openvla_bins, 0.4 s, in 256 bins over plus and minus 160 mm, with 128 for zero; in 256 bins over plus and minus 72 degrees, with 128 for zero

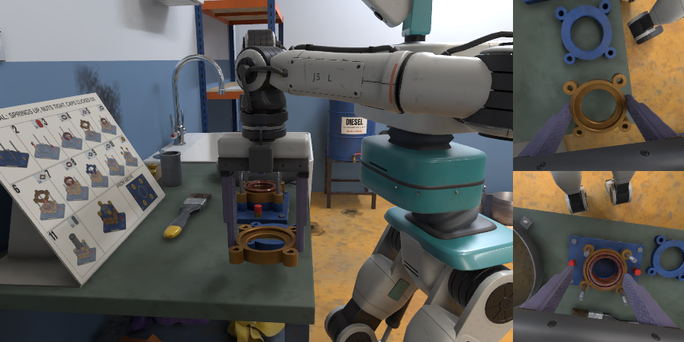R 13 -16 899, 2 96 27, -13 27 -95, 88. L 15 109 616, 2 96 27, 99 2 -15, 94. Base. Camera 331, -2 -96 -27

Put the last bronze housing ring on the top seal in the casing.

142 112 196 129 139 131 176 127 79 160 128 128 128 167 128 128 128
